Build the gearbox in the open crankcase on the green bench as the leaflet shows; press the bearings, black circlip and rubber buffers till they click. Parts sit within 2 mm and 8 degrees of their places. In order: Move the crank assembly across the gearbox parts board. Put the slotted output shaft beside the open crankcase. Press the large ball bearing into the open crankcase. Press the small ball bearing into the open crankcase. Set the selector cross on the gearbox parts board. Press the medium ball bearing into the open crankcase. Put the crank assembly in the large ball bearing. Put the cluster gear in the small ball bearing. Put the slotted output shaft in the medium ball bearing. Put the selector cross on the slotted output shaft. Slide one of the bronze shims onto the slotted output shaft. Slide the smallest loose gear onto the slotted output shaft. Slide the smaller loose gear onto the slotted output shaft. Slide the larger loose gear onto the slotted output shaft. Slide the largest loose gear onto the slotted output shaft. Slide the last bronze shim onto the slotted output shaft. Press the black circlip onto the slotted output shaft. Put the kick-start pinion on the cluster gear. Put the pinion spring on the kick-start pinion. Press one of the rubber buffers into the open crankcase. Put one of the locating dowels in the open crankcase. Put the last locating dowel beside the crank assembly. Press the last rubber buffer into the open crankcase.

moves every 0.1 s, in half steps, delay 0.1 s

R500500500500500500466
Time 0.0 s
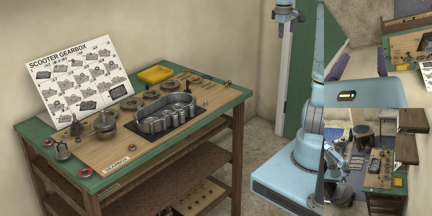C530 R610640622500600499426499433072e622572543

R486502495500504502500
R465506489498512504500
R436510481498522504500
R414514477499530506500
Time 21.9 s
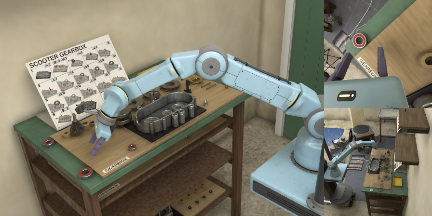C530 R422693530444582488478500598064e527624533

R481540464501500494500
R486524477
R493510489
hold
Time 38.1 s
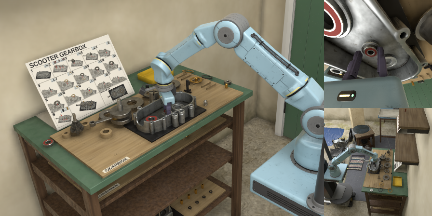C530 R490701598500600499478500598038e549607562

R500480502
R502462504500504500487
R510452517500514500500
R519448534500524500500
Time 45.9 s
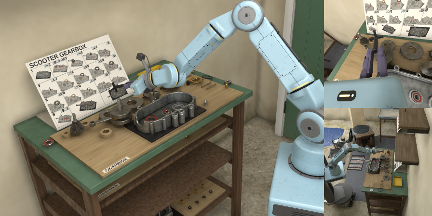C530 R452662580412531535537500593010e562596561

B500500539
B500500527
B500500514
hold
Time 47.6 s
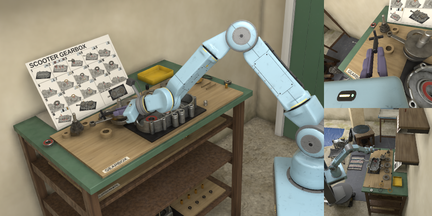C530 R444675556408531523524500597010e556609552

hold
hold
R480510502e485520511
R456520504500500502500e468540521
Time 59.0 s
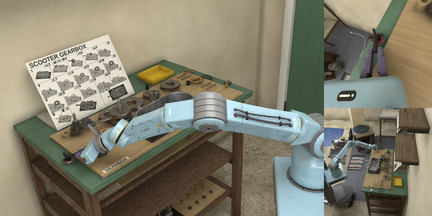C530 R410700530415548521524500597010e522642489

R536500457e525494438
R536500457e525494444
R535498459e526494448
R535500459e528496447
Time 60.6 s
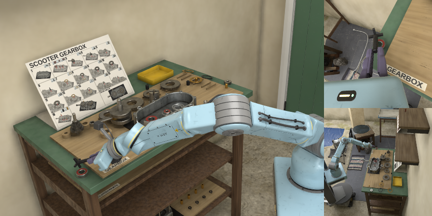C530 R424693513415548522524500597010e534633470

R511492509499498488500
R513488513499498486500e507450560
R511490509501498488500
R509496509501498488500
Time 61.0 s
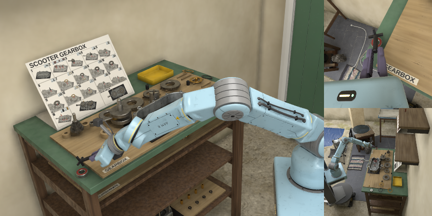C530 R426692515419555521524498597010e535626479

R511494511499498488500
R511488511499498490500
R511488507499498488500
R511486509501498488500
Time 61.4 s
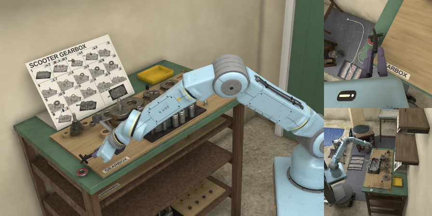C530 R428690517424562520522496597010e537617496

R513484513501498488500
R515490509499496486500
R517494515498496480500
R524490522500496474500
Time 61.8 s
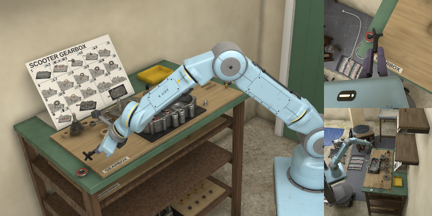C530 R431688519431570519519493598010e538614514

R528490524500494472500
R528494524497494470500
R528496526497494470500
R528500526497492470500e498516552
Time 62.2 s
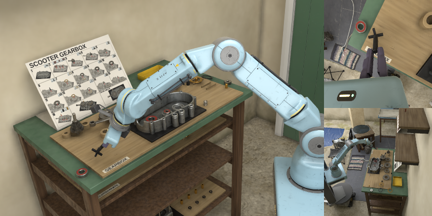C530 R437686525447583516514490599010e540614529

R528502526497492470500e494522553
R528504526498494472500e494524547
R530506524498494472500e492528543
R528508526495494470500e489530539
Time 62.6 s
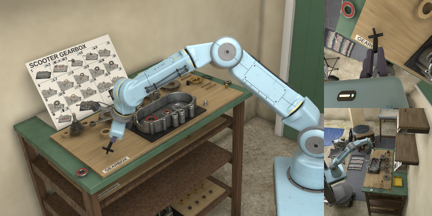C530 R443686529463592512506490599010e540618539

R528508526495494470500e487532535
R528508526496492472500e487534531
R530510525495492470500e486536529
R528512524495494470500e484538525
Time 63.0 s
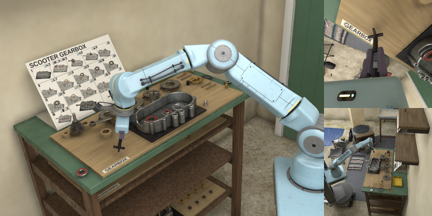C530 R451687536485599506497493600010e538624548

R528514524496494472500e482542528
R526514524496494474500e483552534
R522516520496496478500e482552530
R517520515498496482500e486546523
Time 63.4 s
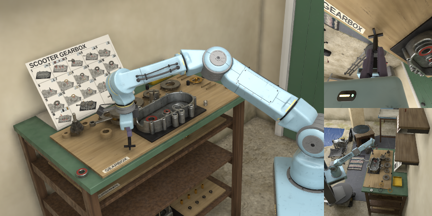C530 R457690541505600502491498600010e535633555

R511522507499498488500e489532515
R504522506
R502514500500500498500
hold
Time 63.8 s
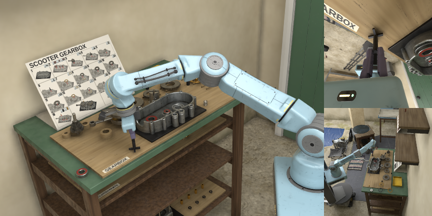C530 R459694542512599501490500599010e533640559

hold
hold
hold
R500502500500500500515e499510506
R500502500500500500509
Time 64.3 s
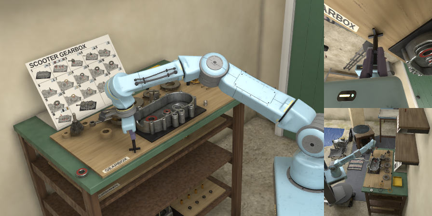C530 R459694542512599501490500599011e533640559

hold
hold
R500498502
R498486504
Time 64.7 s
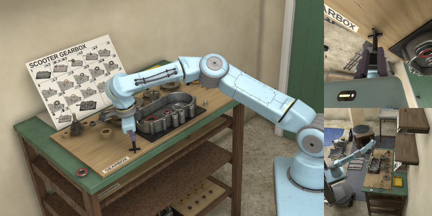C530 R459694542512599501490500599020e532642559

R498474504500500500535
R500470502e502496498
R500472502e500504502
R500484502e500504502
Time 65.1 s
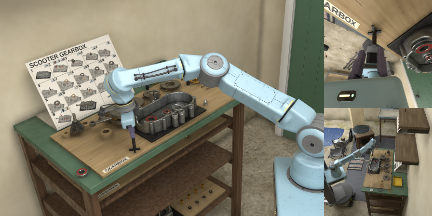C530 R459689543512599501490500599036e533640559

hold
hold
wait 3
R500496500
R500484500e500484500
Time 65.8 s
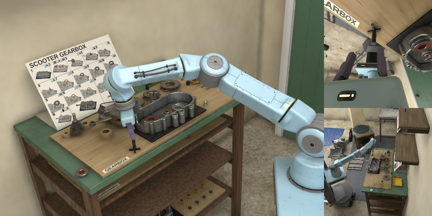C530 R459688543512599501490500599055e532641559

R500466500e500466502
R500454500e500454500
R500448500e500450498
R500448500e500452496
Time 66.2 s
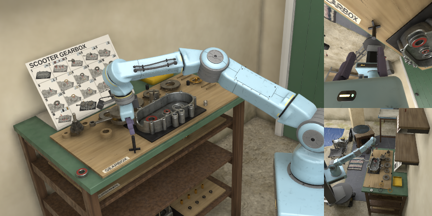C530 R459681543512599501490500599055e532634559

R500450500e500454498
R500460500e500458502
R500472500e501464506
hold
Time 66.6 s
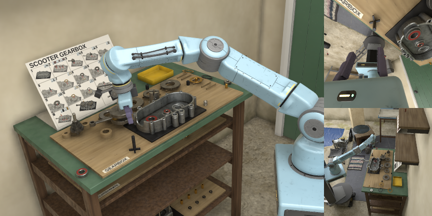C530 R459671543512599501490500599055e532624558

R500498500
hold
hold
hold
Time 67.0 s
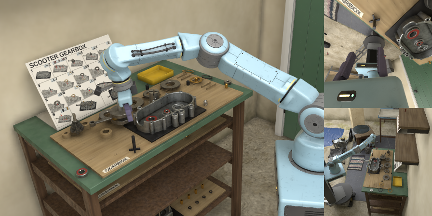C530 R459669543512599501490500599055e532622559

hold
R498500500
R496502500502502502500
R494504501502504502500
R492506503504506504500
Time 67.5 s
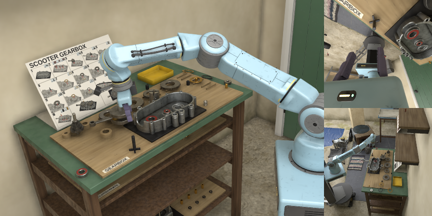C530 R458669543512599502491499600055e532622559

R488510503506508505500
R484512503509512507500
R480512504511514509500
R478514506511514511500
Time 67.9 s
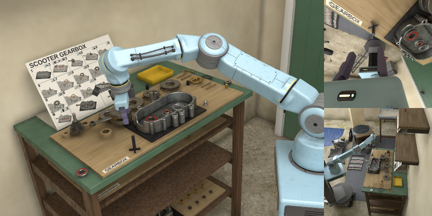C530 R455671544508599507498493600055e531622558

R474516506513514513500e495496486
R469516509515516515500e492496483
R467516509516516519500e493498487
R465516511516516521500e493500487
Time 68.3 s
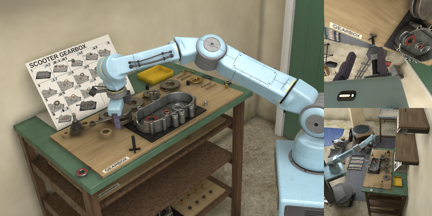C530 R449675545499599517511483598054e530622554

R459514510516516523500e490500481
R455510510516514525500
R453508512519514529500
R449506512519512533500
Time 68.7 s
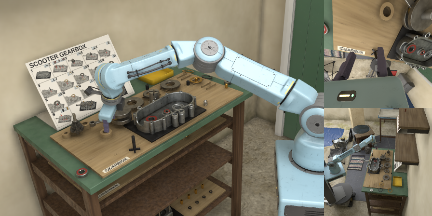C530 R441678547487595528524476594055e528623551

R447504509517508535500e492498481
R444500507517506535500e492498475
R442494503517502537500e492496473
R442488497515498539500e492496475
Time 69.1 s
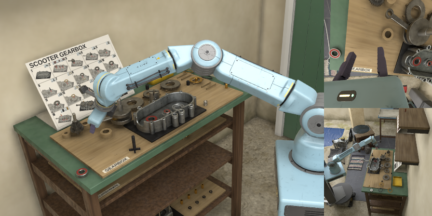C530 R428679550464583543539471587055e525623546

R439484491515494539500e492500475
R440484483513488537500e492500475
R442484475511484537500e494498474
R443480467509478535500e492498473
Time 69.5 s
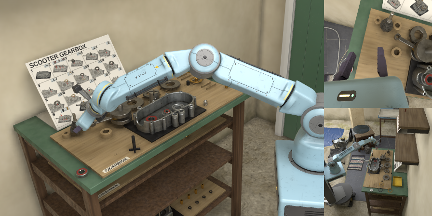C530 R415675547441564548542474587054e523623540

R446482458509474531500e493498470
R454484450508472527500e493498470
R459488441506468524500e494498472
R464492435506464518500e495498470
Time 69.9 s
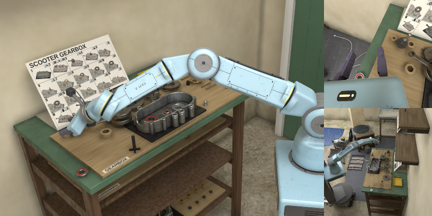C530 R403672537420546538530477593055e522623533

R472498432505462512500e495498470
R478506428503460508500e495498470
R486512433502462502500e496500474
R493518440500466496500e496504478
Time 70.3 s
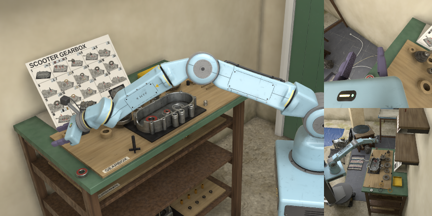C530 R398672522409539514504476597055e520623527

R496520448497468492500e494508482
R496522458495472490500e495510484
R499524470493476487500e493514489
R502526480493480485500
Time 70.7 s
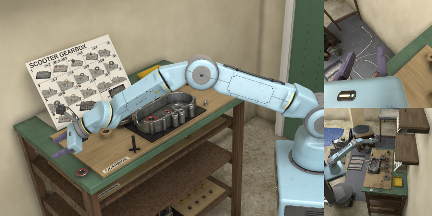C530 R397677512411545492481479596055e519625522

R505526488492484483500
R507526491492486481500e492518497
R510526497494490478500e492520499
R512528505496494476500e492520499
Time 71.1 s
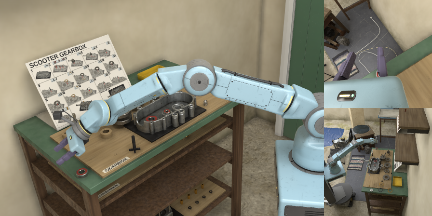C530 R398682509418554480468487594055e517628521

R515528507496496476500e494518499
R517526511498498476500e494516499
R519528512500500476500e494516497
R519526514502502476500e494518497
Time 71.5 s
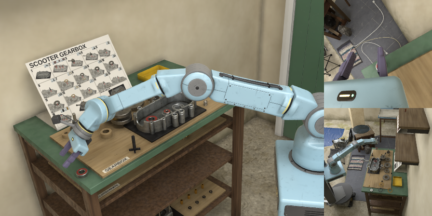C530 R402689511432569476464496593055e516632521

R519522514502504476500e494518497
R519520516504506478500e496514496
R519520516504506480500e496514498
R518518519504508482500e496514498
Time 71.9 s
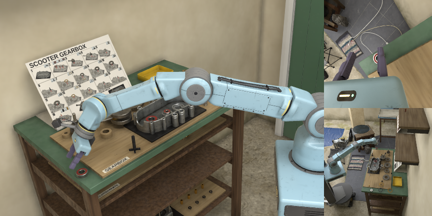C530 R406693515444581480467500594055e515635520

R518514519505508484500e494510499
R517510517505508484500e498510498
R513510517505508486500
R511508513503508488500
